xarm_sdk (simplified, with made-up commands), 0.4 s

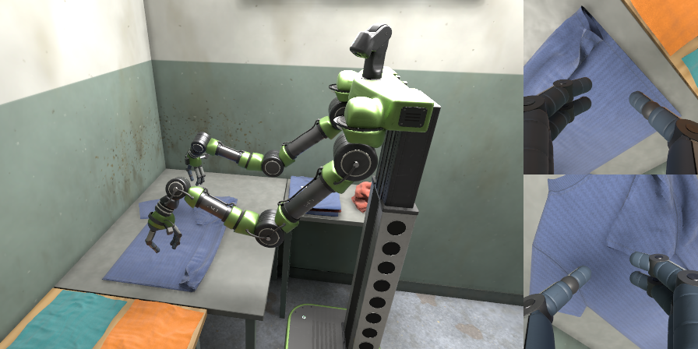R 753 -248 994, 0 0 -100, -82 57 0, 41, tips 0 -30 145, 12 28 147, -12 28 147. L 692 252 993, 1 0 -100, 76 65 1, 39, tips 0 29 145, 12 -28 147, -12 -28 147. Base. Camera 218 1102 1760, 13 -88 -46, -99 -15 2
right.set_servo_cartesian([752.7, -248.1, 993.8, -179.8, 0.1, -124.9])
right.set_gripper_position(273)
right.move_thumb(0.0, -29.6, 145.4)
right.move_index(11.5, 28.3, 146.5)
right.move_middle(-11.5, 27.8, 146.6)
left.set_servo_cartesian([691.8, 252.3, 993.4, 179.6, 0.3, 130.2])
left.set_gripper_position(266)
left.move_thumb(0.0, 28.6, 145.4)
left.move_index(11.5, -27.8, 146.6)
left.move_middle(-11.5, -28.1, 146.6)
base.move(0.0, 0.0, 0.0)

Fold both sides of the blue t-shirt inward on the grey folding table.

right.set_servo_cartesian([756.5, -248.1, 991.0, -179.9, 0.0, -124.9])
right.set_gripper_position(270)
right.move_thumb(0.0, -30.0, 145.3)
right.move_index(11.5, 28.7, 146.7)
right.move_middle(-11.5, 28.2, 146.5)
left.set_servo_cartesian([695.5, 252.4, 990.6, 179.8, 0.1, 130.2])
left.set_gripper_position(268)
left.move_thumb(0.0, 29.2, 145.2)
left.move_index(11.5, -27.9, 146.8)
left.move_middle(-11.5, -28.1, 146.8)
base.move(65.6, -3.2, 0.0)
